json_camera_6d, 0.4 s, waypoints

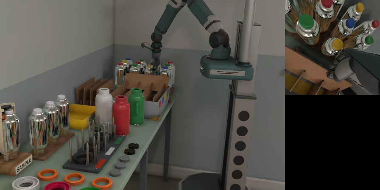R 63 -145 2447, -24 91 -34, 31 40 86, 4, tips 15 33 124, 16 60 126, 6 43 73. Base. Camera 689, 4 -96 -27
{"arm": {"position": [0.063, -0.145, 2.447], "rotation": [-0.919, -0.103, 0.380, 0.311, 0.402, 0.861], "gripper": 0.004, "thumb": [0.015, 0.033, 0.124], "index": [0.016, 0.060, 0.126], "middle": [0.006, 0.043, 0.073]}, "base": [0.000, 0.000, 0.000]}

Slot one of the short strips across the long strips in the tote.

{"arm": {"position": [0.057, -0.165, 2.434], "rotation": [-0.991, -0.095, 0.091, 0.054, 0.341, 0.939], "gripper": 0.004, "thumb": [0.015, 0.033, 0.124], "index": [0.016, 0.060, 0.125], "middle": [0.006, 0.043, 0.075]}, "base": [0.000, 0.000, 0.000]}
